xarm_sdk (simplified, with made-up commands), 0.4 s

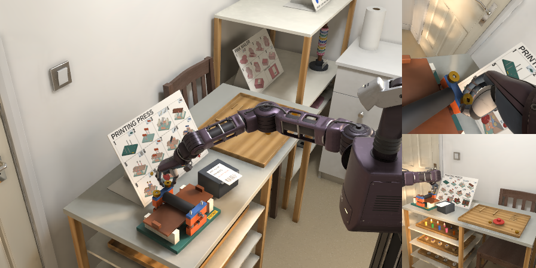R 662 -252 120, 0 0 -100, 99 -13 -1, 18, tips 13 23 104, 21 53 105, 5 56 105, -9 36 47, -18 35 42. Base. Camera 475 992 1153, 5 -83 -55, -100 -6 0
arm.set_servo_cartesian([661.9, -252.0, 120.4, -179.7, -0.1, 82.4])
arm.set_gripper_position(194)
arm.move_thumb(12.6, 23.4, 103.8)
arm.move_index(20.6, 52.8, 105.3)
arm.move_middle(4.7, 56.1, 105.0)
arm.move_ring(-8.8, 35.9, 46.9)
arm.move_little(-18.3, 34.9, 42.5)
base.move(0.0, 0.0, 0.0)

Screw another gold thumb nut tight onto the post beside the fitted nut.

arm.set_servo_cartesian([661.0, -252.8, 119.1, -179.5, 0.2, 37.6])
arm.set_gripper_position(26)
arm.move_thumb(14.8, 43.3, 97.6)
arm.move_index(18.4, 43.8, 102.3)
arm.move_middle(5.2, 43.4, 99.9)
arm.move_ring(-9.0, 36.1, 46.6)
arm.move_little(-17.9, 34.9, 42.4)
